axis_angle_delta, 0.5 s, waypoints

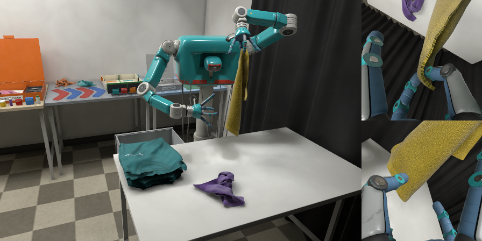R 422 -61 1091, 1 100 -3, 100 -1 0, 58, tips 0 -36 123, 96 0 109, 0 36 123, -93 0 111. L 410 80 1418, 57 0 -82, -81 11 -57, 0, tips 0 7 119, 76 0 122, 0 -7 120, -83 0 119. Base. Camera 1773 -472 1615, -91 15 -39, 15 99 3

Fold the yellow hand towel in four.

right gripper: 5.8; thumb: 0.0 0.0 0.0; index: 0.0 0.0 0.0; middle: 0.0 0.0 0.0; ring: -0.4 0.0 -0.4
left position: 0.0 0.0 0.0; gripper: 0.0; thumb: 0.0 -1.5 -1.1; index: 0.0 0.0 0.0; middle: 0.0 2.5 -2.0; ring: -0.2 0.0 -0.1
base: 0.0 0.0 0.0
